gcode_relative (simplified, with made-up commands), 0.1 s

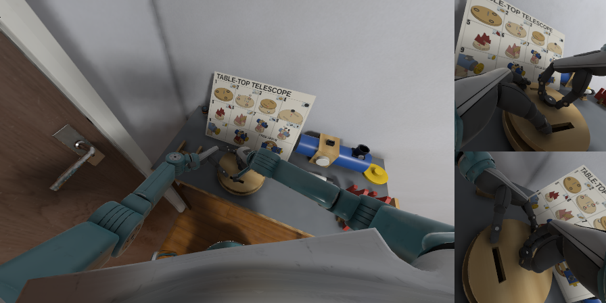R 443 -112 62, 0 1 -100, 99 14 0, 24, tips 15 27 124, 24 66 126, 6 65 125. L 466 -65 56, -38 -81 -45, -88 46 -8, 96, tips 18 9 123, 24 -106 124, 6 -106 125. Base. Camera 129 -9 654, 55 -7 -83, -13 -99 0

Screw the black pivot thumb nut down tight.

T1 G91 G1 X0.1 Y-0.3 Z-0.1 A0.1 B-0.2 C-9.0 S8.9
T2 M100 (thumb) -4.0 0.0 -1.0
